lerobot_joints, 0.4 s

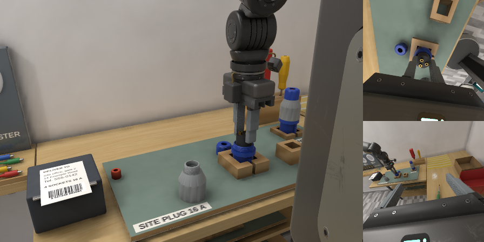R joints 99 129 -79 130 -37 31 -93, 320 -503 382, 82 47 -34, 49 -87 -1, 110. L joints 102 3 -128 78 -55 19 -80, 584 93 97, 0 0 -100, -92 -40 0, 31. Torso joints 748. Camera 21 225 355, 93 0 -37, -1 -100 -3
{"right_j1.pos": 99.4, "right_j2.pos": 129.3, "right_j3.pos": -79.2, "right_j4.pos": 130.4, "right_j5.pos": -36.6, "right_j6.pos": 30.8, "right_j7.pos": -93.0, "right_grip.pos": 100, "left_j1.pos": 102.1, "left_j2.pos": 3.2, "left_j3.pos": -128.3, "left_j4.pos": 78.2, "left_j5.pos": -54.9, "left_j6.pos": 19.1, "left_j7.pos": -79.5, "left_grip.pos": 28, "t1.pos": 747.8}

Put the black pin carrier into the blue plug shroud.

{"right_j1.pos": 99.4, "right_j2.pos": 129.4, "right_j3.pos": -79.4, "right_j4.pos": 130.4, "right_j5.pos": -36.5, "right_j6.pos": 30.8, "right_j7.pos": -93.2, "right_grip.pos": 100, "left_j1.pos": 99.3, "left_j2.pos": 4.0, "left_j3.pos": -125.1, "left_j4.pos": 76.7, "left_j5.pos": -58.0, "left_j6.pos": 16.6, "left_j7.pos": -82.2, "left_grip.pos": 45, "t1.pos": 748.7}
